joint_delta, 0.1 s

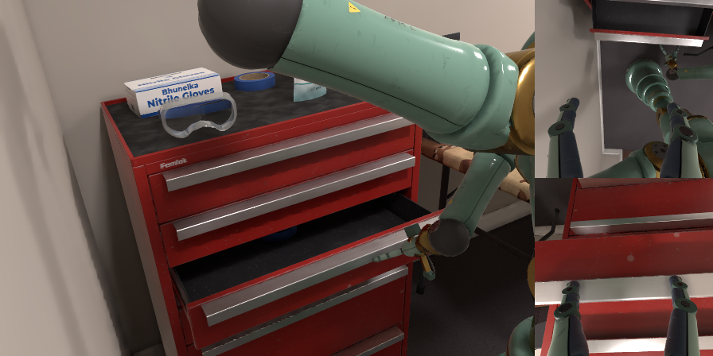R joints 62 6 -126 89 2 -81 35, 356 27 77, 76 0 -65, 0 100 0, 83, tips 0 -50 97, 0 50 97. L joints 169 68 -124 110 -53 115 -47, 268 279 563, 0 0 -100, 0 -100 0, 83, tips 0 50 96, 0 -49 97. Torso joints 356. Camera -247 558 651, 83 -35 -44, -43 -90 -9

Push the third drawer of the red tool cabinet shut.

R513498518443515560477500t500501500i500499500 L498499499499499499499500
